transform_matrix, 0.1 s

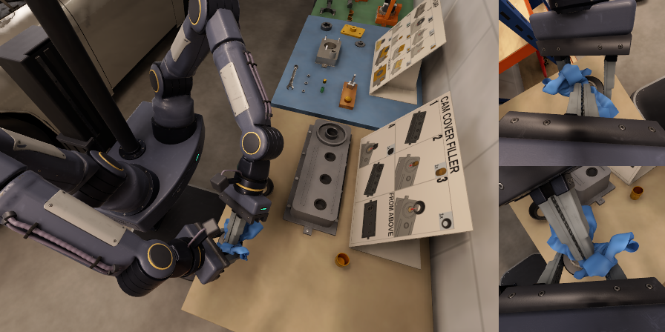R 422 -233 145, 37 55 -75, 83 -56 0, 55. L 428 -228 176, -8 -66 -75, -82 47 -33, 2. Base. Camera 524 -397 739, -17 53 -83, 95 31 0
right matrix: 0.415 0.831 0.370 0.422 0.625 -0.556 0.548 -0.233 0.661 0.004 -0.750 0.145; gripper: 0.055
left matrix: -0.571 -0.817 -0.084 0.428 -0.581 0.474 -0.662 -0.228 0.580 -0.329 -0.745 0.176; gripper: 0.002
base: 0.000 0.000 0.000

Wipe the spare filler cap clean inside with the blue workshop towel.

right matrix: 0.410 0.833 0.371 0.421 0.626 -0.553 0.550 -0.233 0.663 0.006 -0.748 0.147; gripper: 0.046
left matrix: -0.571 -0.817 -0.082 0.421 -0.583 0.474 -0.660 -0.226 0.578 -0.329 -0.747 0.174; gripper: 0.000
